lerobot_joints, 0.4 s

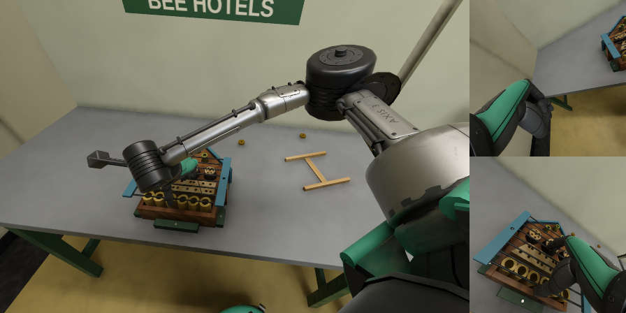R joints 101 29 -108 117 54 -94 127, 451 -66 105, 5 3 -100, 82 -57 2, 86, tips 14 -3 124, 24 99 125, 6 97 125, -10 43 56, -22 41 51. L joints 92 98 -69 129 87 -70 24, 410 337 272, 0 0 -100, -99 16 0, 0, tips 22 -44 80, 17 -48 125, 6 -43 74, -10 -41 66, -22 -39 60. Torso joints 273. Base. Head -28 39. Camera 116 -40 511, 62 -37 -69, -47 -88 5
{"right_j1.pos": 100.9, "right_j2.pos": 29.0, "right_j3.pos": -108.5, "right_j4.pos": 117.4, "right_j5.pos": 53.7, "right_j6.pos": -93.8, "right_j7.pos": 127.3, "right_grip.pos": 90, "right_thumb_x.pos": 14.2, "right_thumb_y.pos": -3.4, "right_thumb_z.pos": 124.3, "right_index_x.pos": 23.6, "right_index_y.pos": 98.6, "right_index_z.pos": 125.4, "right_middle_x.pos": 6.1, "right_middle_y.pos": 96.9, "right_middle_z.pos": 125.2, "right_ring_x.pos": -10.0, "right_ring_y.pos": 42.9, "right_ring_z.pos": 55.7, "right_little_x.pos": -21.8, "right_little_y.pos": 41.4, "right_little_z.pos": 51.2, "left_j1.pos": 91.9, "left_j2.pos": 97.7, "left_j3.pos": -68.5, "left_j4.pos": 128.8, "left_j5.pos": 87.1, "left_j6.pos": -69.7, "left_j7.pos": 23.9, "left_grip.pos": 0, "left_thumb_x.pos": 21.5, "left_thumb_y.pos": -44.3, "left_thumb_z.pos": 80.1, "left_index_x.pos": 17.3, "left_index_y.pos": -48.1, "left_index_z.pos": 124.6, "left_middle_x.pos": 6.3, "left_middle_y.pos": -43.4, "left_middle_z.pos": 74.5, "left_ring_x.pos": -10.1, "left_ring_y.pos": -40.5, "left_ring_z.pos": 66.4, "left_little_x.pos": -22.3, "left_little_y.pos": -39.0, "left_little_z.pos": 59.9, "t1.pos": 273.0, "forward.pos": 0.0, "left.pos": 0.0, "turn_left.pos": 0.0, "pan.pos": -28.3, "tilt.pos": 39.2}

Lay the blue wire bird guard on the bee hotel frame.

{"right_j1.pos": 100.3, "right_j2.pos": 28.8, "right_j3.pos": -108.9, "right_j4.pos": 117.2, "right_j5.pos": 52.9, "right_j6.pos": -93.7, "right_j7.pos": 127.7, "right_grip.pos": 74, "right_thumb_x.pos": 15.1, "right_thumb_y.pos": 9.3, "right_thumb_z.pos": 125.5, "right_index_x.pos": 23.2, "right_index_y.pos": 91.6, "right_index_z.pos": 126.6, "right_middle_x.pos": 6.1, "right_middle_y.pos": 91.8, "right_middle_z.pos": 125.2, "right_ring_x.pos": -10.2, "right_ring_y.pos": 42.7, "right_ring_z.pos": 55.7, "right_little_x.pos": -21.2, "right_little_y.pos": 40.6, "right_little_z.pos": 52.0, "left_j1.pos": 91.9, "left_j2.pos": 97.8, "left_j3.pos": -68.5, "left_j4.pos": 128.8, "left_j5.pos": 87.2, "left_j6.pos": -69.7, "left_j7.pos": 23.9, "left_grip.pos": 0, "left_thumb_x.pos": 21.8, "left_thumb_y.pos": -44.6, "left_thumb_z.pos": 80.4, "left_index_x.pos": 17.2, "left_index_y.pos": -47.8, "left_index_z.pos": 124.9, "left_middle_x.pos": 5.9, "left_middle_y.pos": -43.5, "left_middle_z.pos": 75.2, "left_ring_x.pos": -10.0, "left_ring_y.pos": -40.5, "left_ring_z.pos": 66.7, "left_little_x.pos": -22.1, "left_little_y.pos": -38.6, "left_little_z.pos": 60.4, "t1.pos": 273.1, "forward.pos": 0.0, "left.pos": -0.1, "turn_left.pos": 0.0, "pan.pos": -28.2, "tilt.pos": 39.1}
